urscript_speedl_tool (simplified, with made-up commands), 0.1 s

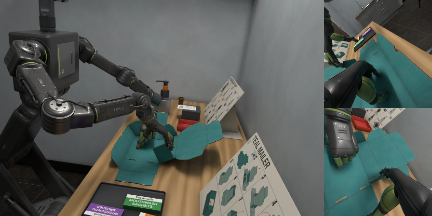R 7 507 970, -11 99 -6, 88 13 45, 96, tips 15 -21 118, 21 115 118, 1 120 118, -12 116 117, -28 111 98. L -37 577 1143, 0 100 -1, 12 1 99, 30, tips 18 -13 124, 16 -71 125, 6 -44 73, -10 -41 65, -22 -40 59. Base. Camera 1394, 3 32 95, 100 -8 0

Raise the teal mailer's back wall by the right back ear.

right: speedl(in_tool([0.070, -0.046, -0.004, 0.00, 0.03, 0.34]), a=5)
right: rq_move(0)
right: set_thumb([0.000, 0.000, 0.000])
right: set_index([0.000, 0.000, 0.000])
right: set_middle([0.007, -0.011, 0.005])
right: set_ring([0.000, 0.000, 0.000])
right: set_little([0.000, 0.000, 0.000])
left: speedl(in_tool([0.000, 0.000, 0.000, 0.00, 0.00, 0.00]), a=5)
left: rq_move(181)
left: set_thumb([0.000, 0.000, 0.000])
left: set_index([0.000, 0.000, 0.000])
left: set_middle([0.000, 0.000, 0.000])
left: set_ring([0.000, 0.000, 0.000])
left: set_little([0.000, 0.000, 0.000])
set_base([0.000, 0.000, 0.00])
